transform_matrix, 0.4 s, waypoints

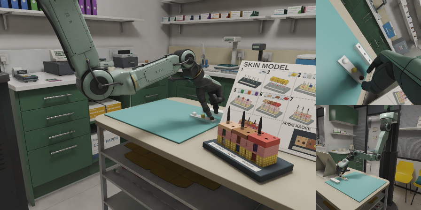R 643 -207 55, 2 -35 -94, 100 -3 3, 18, tips 19 30 149, 20 83 150, 8 52 89, -13 48 79. Base. Camera -218 -681 347, 71 65 -27, 67 -74 1
matrix: 0.034 0.999 0.016 0.643 0.938 -0.026 -0.346 -0.207 -0.345 0.026 -0.938 0.055; gripper: 0.018; thumb: 0.019 0.030 0.149; index: 0.020 0.083 0.150; middle: 0.008 0.052 0.089; ring: -0.013 0.048 0.079
base: 0.000 0.000 0.000

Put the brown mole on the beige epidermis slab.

matrix: 0.028 0.999 0.026 0.642 0.940 -0.018 -0.342 -0.207 -0.341 0.034 -0.939 0.034; gripper: 0.008; thumb: 0.020 0.036 0.149; index: 0.021 0.072 0.151; middle: 0.008 0.053 0.089
